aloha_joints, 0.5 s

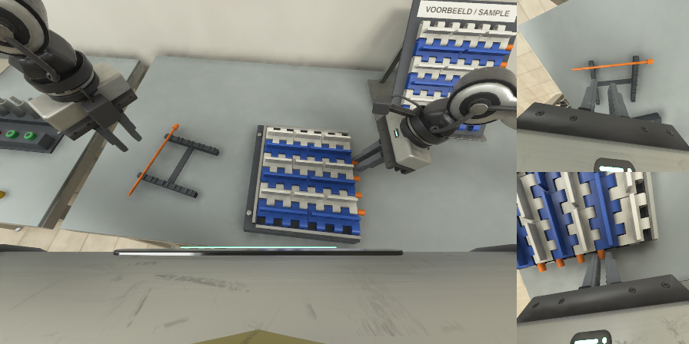R joints 93 77 -114 128 -91 56 145, 324 -230 43, 4 34 -94, 99 -12 0, 11. L joints 84 69 -84 130 -91 92 -67, 330 251 122, 0 0 -100, 78 -62 0, 21. Torso joints 436. Base. Head 0 63. Camera 103 0 429, 46 0 -89, 0 -100 0
[1.474, 1.204, -1.462, 2.276, -1.585, 1.612, -1.170, 0.19, 1.624, 1.344, -1.990, 2.238, -1.587, 0.985, 2.524, 0.10, 0.436, 0.000, 0.000, 0.000, 0.000, 1.098]

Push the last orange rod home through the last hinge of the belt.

[1.474, 1.204, -1.462, 2.276, -1.585, 1.611, -1.170, 0.19, 1.640, 1.351, -1.974, 2.246, -1.565, 1.011, 2.514, 0.19, 0.437, 0.000, 0.000, 0.000, 0.001, 1.096]
